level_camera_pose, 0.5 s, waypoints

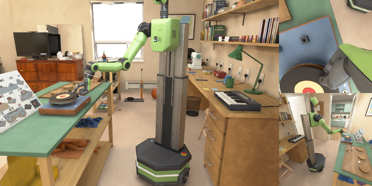R -447 368 1300, -78 43 -46, 38 90 20, 1, tips 15 35 124, 16 57 127, 7 45 63, -10 43 56. Base. Camera 475, 0 27 96, 100 0 0
R388592575422543454538590520001t500500500i500500500m500500500r500500500 B500500500

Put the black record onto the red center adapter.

R390592576422543454538590520000t500502500i500502498
